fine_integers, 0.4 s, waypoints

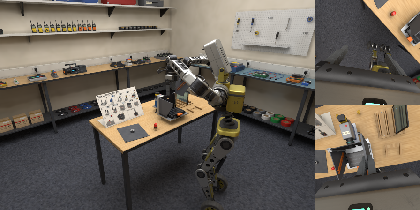R 433 -234 355, 30 -16 -94, -46 -89 0, 5. L 350 300 437, 0 0 -100, 0 -100 0, 110. Base. Camera -51 1502 874, 36 -85 -39, -92 -38 -1
43332,-23379,35545,29283,-7141,5136,471,34981,30033,43703,31413,-2,3,11000,0,0,0

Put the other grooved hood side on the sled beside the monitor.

43280,-23396,25236,29285,-7140,5130,0,34972,30036,43705,31413,-2,4,11000,-6,-5,-2
